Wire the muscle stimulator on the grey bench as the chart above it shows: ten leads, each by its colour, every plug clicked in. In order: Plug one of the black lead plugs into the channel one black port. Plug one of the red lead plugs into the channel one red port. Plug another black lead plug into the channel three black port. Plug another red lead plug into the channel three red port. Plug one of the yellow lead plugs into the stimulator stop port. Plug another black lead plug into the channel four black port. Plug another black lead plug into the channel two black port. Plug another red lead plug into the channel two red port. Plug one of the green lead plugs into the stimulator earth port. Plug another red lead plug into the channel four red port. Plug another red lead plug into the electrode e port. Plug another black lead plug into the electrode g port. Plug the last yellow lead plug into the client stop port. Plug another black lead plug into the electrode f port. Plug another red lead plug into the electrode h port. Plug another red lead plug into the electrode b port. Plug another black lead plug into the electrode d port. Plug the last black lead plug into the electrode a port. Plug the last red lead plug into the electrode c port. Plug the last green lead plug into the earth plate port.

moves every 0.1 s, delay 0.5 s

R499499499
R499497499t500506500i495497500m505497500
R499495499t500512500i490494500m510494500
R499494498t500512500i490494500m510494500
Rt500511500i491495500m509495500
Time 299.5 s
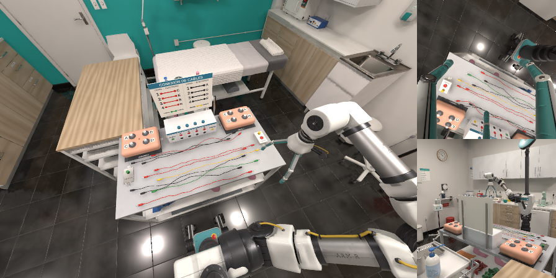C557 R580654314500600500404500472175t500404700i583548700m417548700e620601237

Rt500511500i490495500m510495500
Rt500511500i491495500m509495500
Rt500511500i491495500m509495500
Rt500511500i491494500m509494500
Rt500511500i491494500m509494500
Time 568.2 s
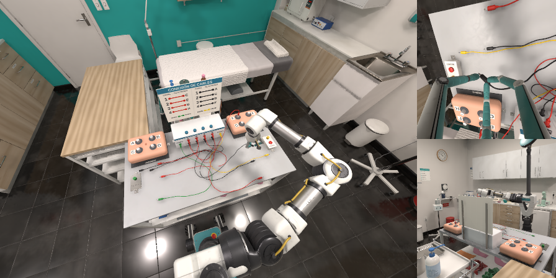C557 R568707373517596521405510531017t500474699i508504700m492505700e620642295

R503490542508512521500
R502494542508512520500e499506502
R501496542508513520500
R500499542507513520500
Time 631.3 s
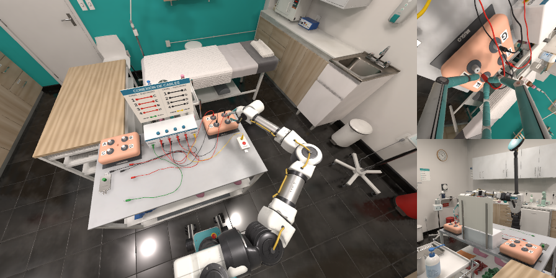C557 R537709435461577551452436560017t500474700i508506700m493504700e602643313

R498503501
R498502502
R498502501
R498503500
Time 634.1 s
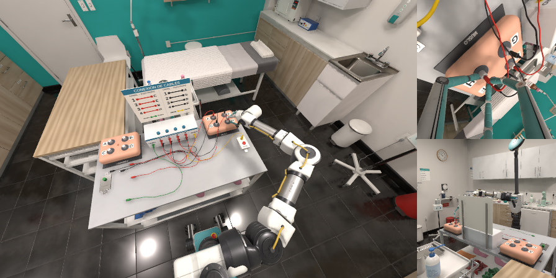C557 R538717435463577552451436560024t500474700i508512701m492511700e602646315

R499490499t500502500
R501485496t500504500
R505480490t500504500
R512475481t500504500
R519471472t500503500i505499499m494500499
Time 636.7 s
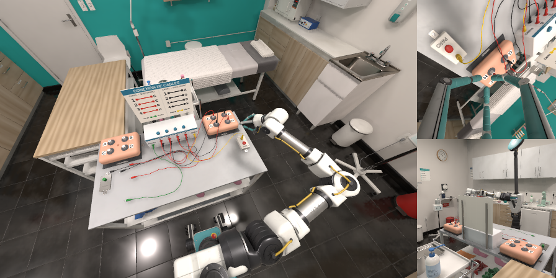C557 R555694402463578550451438561026t500480699i516510699m483510699e624649285

B504553500
B504557500
B505561500
B505564501
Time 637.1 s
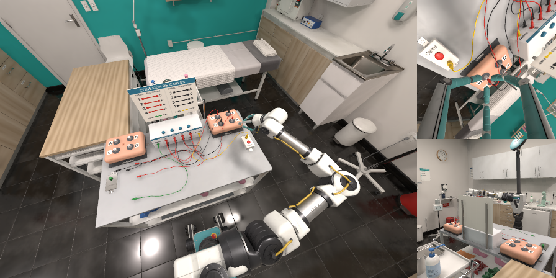C557 R554694402464578551450438561026t500480699i516510699m483510699e622648285

B505567501
R499499498 B505569500
B505571500
B505571500
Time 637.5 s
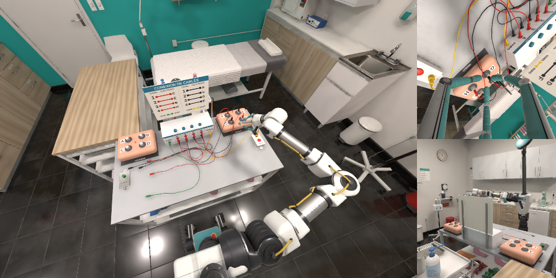C557 R554694402464578551450438561026t500480699i516510699m483510699e622648285

B505570500
B505569500
B505567500
B505564500
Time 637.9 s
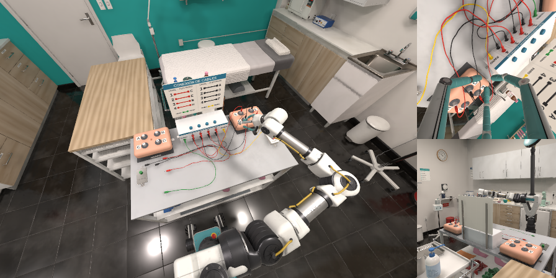C557 R555694402464578551450438561026t500480699i516510699m483510699e622649285

B504560501
B504556501
B504552500
B503547500
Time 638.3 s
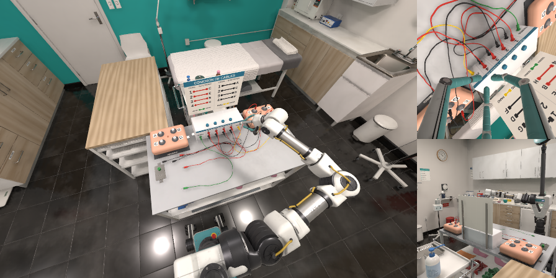C557 R556694402464578551450438561026t500480699i516510699m483510699e623649285

B503540500
B503534500
B502527500
B501520500
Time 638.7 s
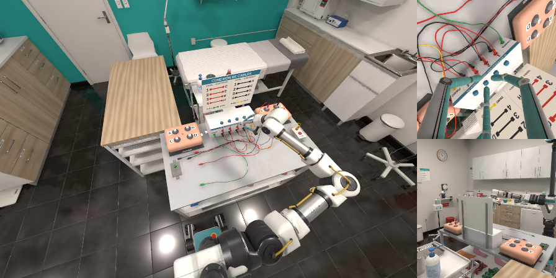C557 R557694402464578551450438561026t500480699i516510699m483510699e626649285

B501513500
B501506500
hold
hold
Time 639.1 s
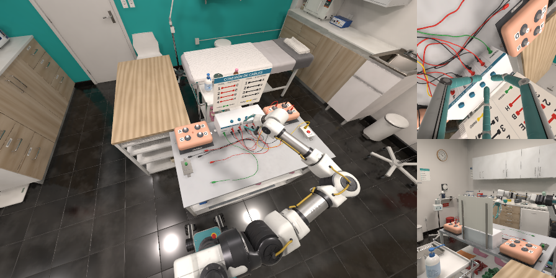C557 R558694403464578551450438561026t500480699i516510699m483510699e628649285

hold
hold
hold
R496499496498502500500
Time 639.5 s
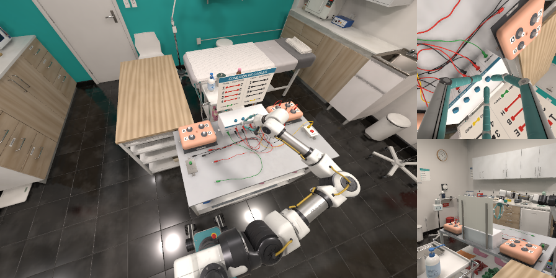C557 R558694403464578551450438561026t500480699i516510699m483510699e630649286

R494501493496504501500
R491505489491508503500
R487507485488511505500
R484509483484514506500
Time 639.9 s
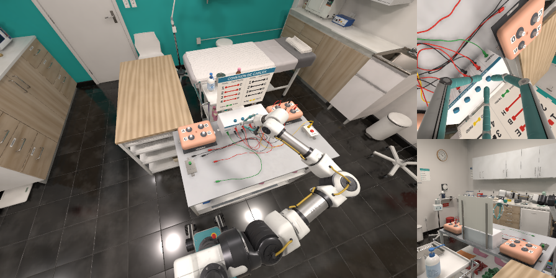C557 R556694402464578550451438561026t500480699i516510699m483510699e627649286

R483510481483516506500
R484510482482517506500
R485510483481517506500
R486509484481517506500
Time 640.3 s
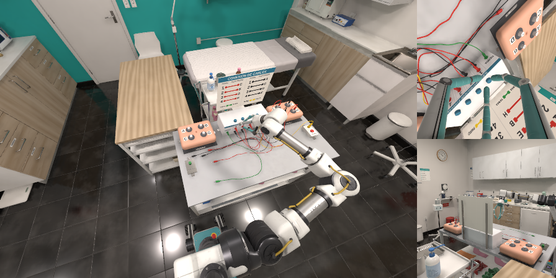C557 R555695400465581548455441567026t500480699i516510699m483510699e626648287

R486509484481517506500
R486510484481517507500
R487510484481517507500e491492510
R487511485481517507500
